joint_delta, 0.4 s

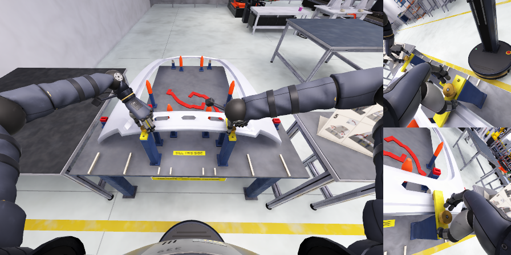R joints 106 34 -125 113 57 -78 122, 529 -181 290, -1 0 -100, 83 -56 -1, 50, tips 15 14 124, 23 79 125, 6 79 125, -10 40 64, -21 39 57. L joints 90 41 -105 71 132 -81 -101, 532 215 289, -1 1 -100, 55 84 0, 49, tips 16 -15 124, 24 -79 125, 6 -78 125, -10 -41 62, -22 -40 56. Torso joints 788. Base. Head 0 50. Camera 127 0 775, 64 0 -77, 0 -100 0

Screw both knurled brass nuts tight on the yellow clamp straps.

R534644448526430854015501t500500500i500500500m500500500r500500502l500500502 L564643420728398863995499t500500500i500500500m500500500r500500503l500500502 B500500500
